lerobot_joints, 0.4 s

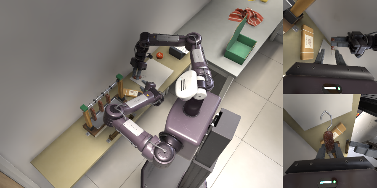R joints 101 59 -105 87 -72 35 52, 509 -261 914, -7 51 -86, -93 29 24, 28. L joints 94 -6 -108 106 -46 -64 35, 431 -220 929, 76 -50 -42, 7 -58 81, 35. Torso joints 665. Base. Camera -26 623 2230, 27 -49 -83, -86 -51 2
{"right_j1.pos": 101.2, "right_j2.pos": 59.2, "right_j3.pos": -105.5, "right_j4.pos": 86.7, "right_j5.pos": -72.4, "right_j6.pos": 34.6, "right_j7.pos": 52.0, "right_grip.pos": 26, "left_j1.pos": 93.5, "left_j2.pos": -6.2, "left_j3.pos": -107.9, "left_j4.pos": 106.3, "left_j5.pos": -45.9, "left_j6.pos": -64.3, "left_j7.pos": 34.9, "left_grip.pos": 32, "t1.pos": 665.1, "forward.pos": 0.0, "left.pos": 0.0, "turn_left.pos": 0.0}

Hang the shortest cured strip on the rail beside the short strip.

{"right_j1.pos": 98.4, "right_j2.pos": 62.5, "right_j3.pos": -99.6, "right_j4.pos": 93.8, "right_j5.pos": -70.8, "right_j6.pos": 34.8, "right_j7.pos": 72.0, "right_grip.pos": 23, "left_j1.pos": 93.5, "left_j2.pos": -6.2, "left_j3.pos": -107.9, "left_j4.pos": 106.2, "left_j5.pos": -45.9, "left_j6.pos": -64.2, "left_j7.pos": 34.8, "left_grip.pos": 32, "t1.pos": 665.1, "forward.pos": -0.1, "left.pos": -0.1, "turn_left.pos": 0.0}
